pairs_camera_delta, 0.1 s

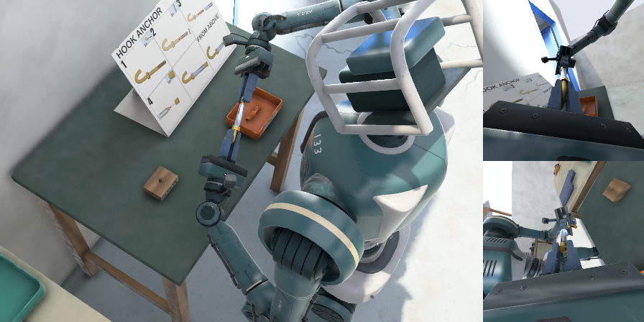R 8 -160 1296, -25 93 -25, -52 9 85, 14. L -20 -63 1273, 26 -93 25, 80 35 48, 9. Base. Camera 2043, 6 -52 -85

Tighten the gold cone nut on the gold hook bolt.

R: position x=+0 y=+0 z=+0 rotation rx=-7.4 ry=+27.6 rz=-7.3 grip=-14 | L: position x=+0 y=-1 z=-2 rotation rx=+7.8 ry=-27.5 rz=+7.3 grip=-9
